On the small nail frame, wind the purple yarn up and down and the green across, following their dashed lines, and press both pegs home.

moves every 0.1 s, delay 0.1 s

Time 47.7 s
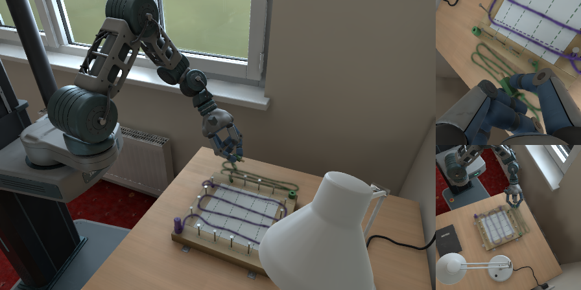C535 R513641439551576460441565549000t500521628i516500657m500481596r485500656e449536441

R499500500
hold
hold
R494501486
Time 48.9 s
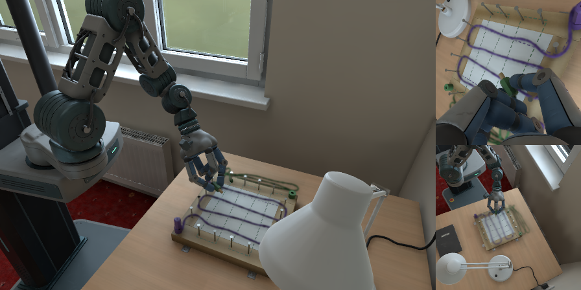C535 R497642405539577450453564561000t500521628i516500657m500481596r485500656e445530426

R477501449499516500500e495499476
R478500451499513501500e491500472
R480500454500508501500e487500469
R480500456500504500500e483499470
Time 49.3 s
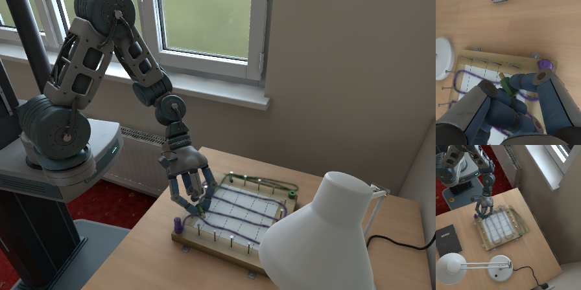C535 R487642384528577442466564569000t500521628i516500657m500481596r485500656e442529415

R481501457e480501470
R481500458e479500471
R482500459e482500473
R487504467e491502481
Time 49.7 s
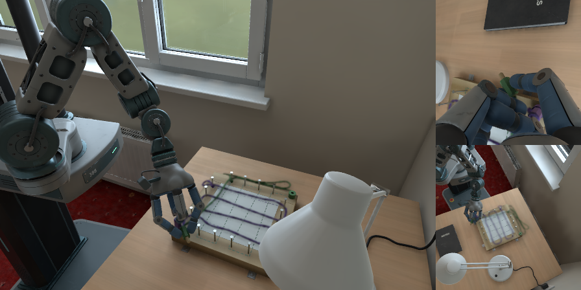C535 R479642365527577442468564570000t500521628i516500657m500481596r485500656e434529402

R493511476e500507488
R500520484e513514496
R505525488
R515521490
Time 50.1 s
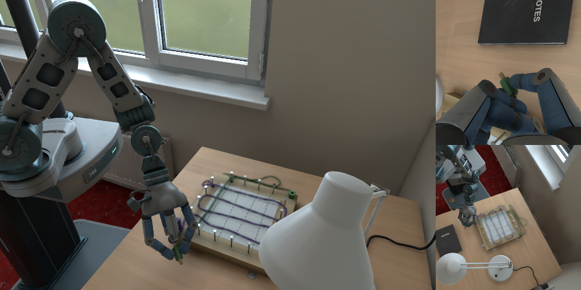C535 R476648356527577442467564569000t500521628i516500657m500481596r485500656e434532397

R525513488
R534506485
R540502483
R543500482
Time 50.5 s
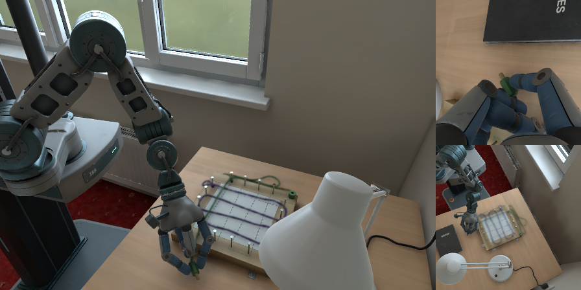C535 R488653350527577442467564570000t500521628i516500657m500481596r485500656e444539394

R542500482
R536499485
R527495490e508507492
R514486498e497497497
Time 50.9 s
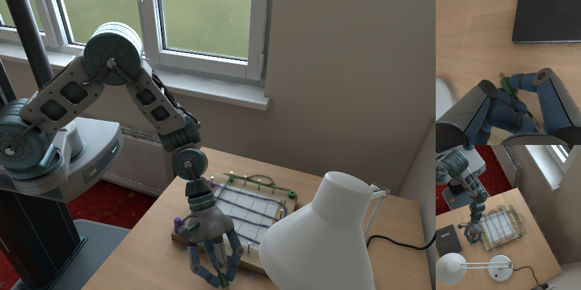C535 R504653343526577442467564570000t500521628i516500657m500481596r485500656e452543388

R502479504e489487501
R496476512e484483505
R495478519e486482510
R498485528e496487517
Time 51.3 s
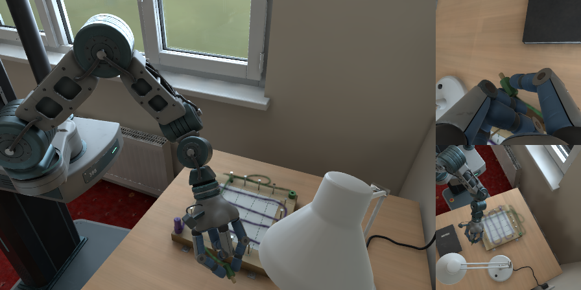C535 R505645346527577442467564569000t500521628i516500657m500481596r485500656e449539388

R503494536e502495522
R505499541
R505500542500499500500
R506500545500494500500
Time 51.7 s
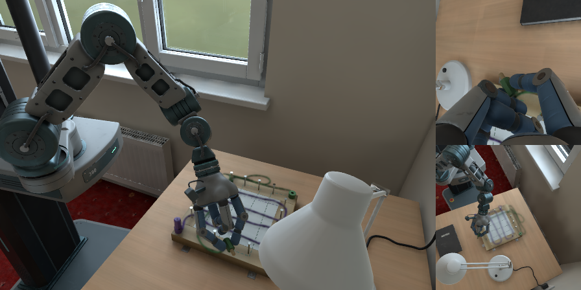C535 R506642361528577442467564569000t500521628i516500657m500481596r485500656e448536396

R506500548500489500500
R505500549500487500500
R506500550500487500500
R507500550500488500500e495501522
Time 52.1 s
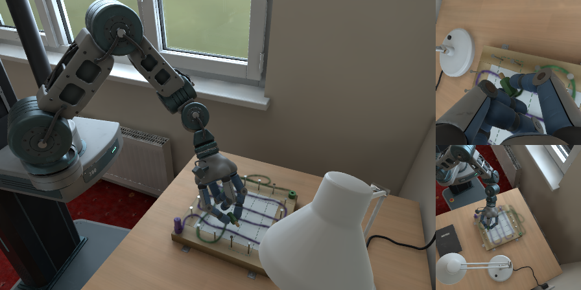C535 R509642381536576447457564564000t500521628i516500657m500481596r485500656e448535407

R506500550500488500500e494503521
R506500549500488501500
R506500549501488501500
R508500549501489500500
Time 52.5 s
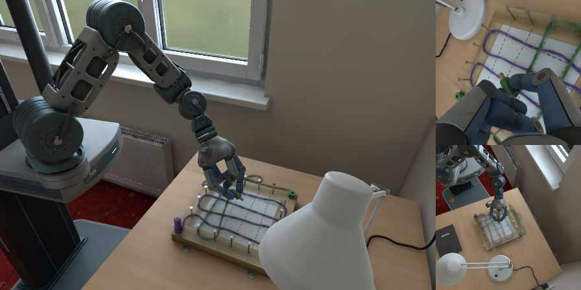C535 R512642402544577454447564555000t500521628i516500657m500481596r485500656e446536416

R511500548500491500500
R514500546500495500500
R517500543
R517500540e509514524
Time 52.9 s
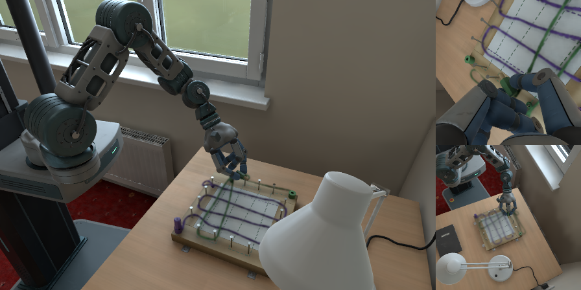C535 R517642422549577459441564549000t500521628i516500657m500481596r485500656e448538426

R516502536
R514509526
R512518515
R512523506
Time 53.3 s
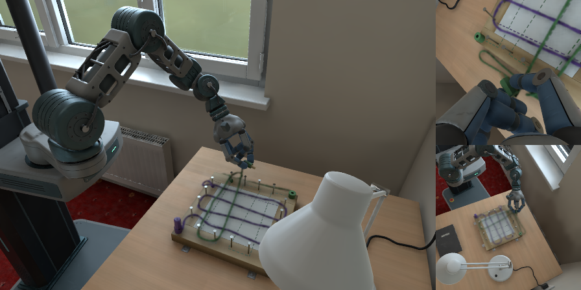C535 R523645436549577459441564549000t500521628i516500657m500481596r485500656e453544435

R515523500
R523516493
R530508487
R535502484
